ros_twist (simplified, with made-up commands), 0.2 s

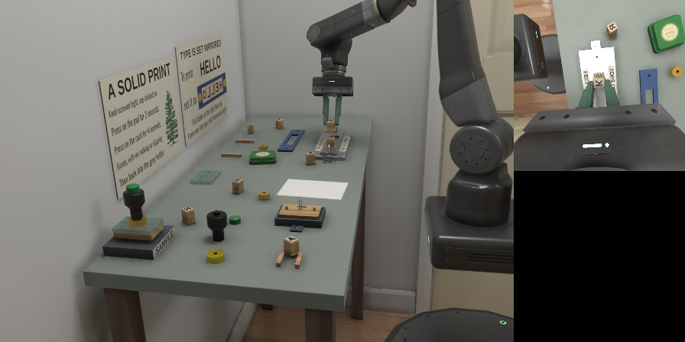R 428 -171 87, 2 38 -93, 100 -4 0, 19. Base. Camera 289 1219 441, 24 -91 -33, -97 -23 -6

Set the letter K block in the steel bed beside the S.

twist: {linear: {x: -0.004, y: -0.043, z: -0.079}, angular: {x: 0.01, y: 0.01, z: 0.07}}
gripper: {position: 0.015}
cmd_vel: {linear: {x: 0.000, y: 0.000}, angular: {z: 0.00}}
